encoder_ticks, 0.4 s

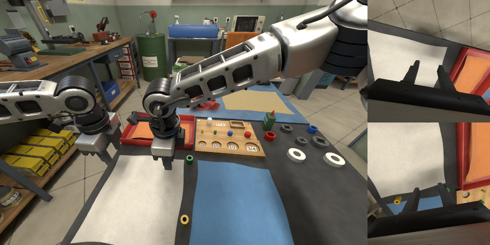R joints 114 3 -114 99 -73 65 3, 379 42 97, 8 -1 -100, 99 -9 8, 45. L joints 99 56 -101 120 89 -82 -32, 393 211 97, 8 0 -100, 99 -10 8, 45. Torso joints 373. Base. Head 0 39. Camera 126 0 437, 78 0 -63, 0 -100 0
3340,2083,747,3176,1217,2793,2084,45,3179,2689,894,3415,3058,1114,1686,45,373,0,0,2048,2048,2492

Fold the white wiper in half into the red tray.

3354,2071,771,3258,1254,2780,2159,49,3182,2750,897,3528,3089,1077,1738,48,373,0,0,2048,2049,2492
